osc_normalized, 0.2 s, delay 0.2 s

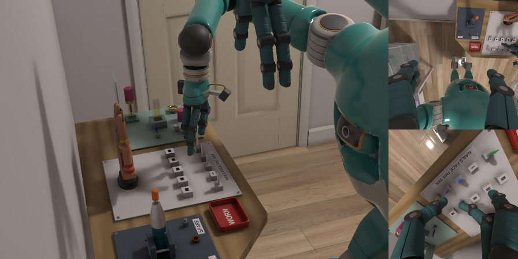R 415 -253 871, 2 -1 -100, 61 79 0, 48, tips 0 -19 145, 12 74 147, -12 18 146. L 417 139 1208, 0 0 -100, 0 -100 0, 126, tips 0 75 145, 12 -74 147, -12 -74 147. Base. Camera 668 794 1484, -20 -85 -49, -97 25 -5

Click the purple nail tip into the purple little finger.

[-0.011, -0.008, -0.066, 0.000, 0.000, 0.000, 0.23, 0.000, 0.000, 0.000, 0.000, 0.000, 0.000, 0.000, 0.000, 0.000, 0.000, 0.000, 0.000, 0.000, 0.000, 0.000, -1.00, 0.000, 0.000, 0.000, 0.000, 0.000, 0.000, 0.000, 0.000, 0.000, 0.000, 0.000, 0.000]
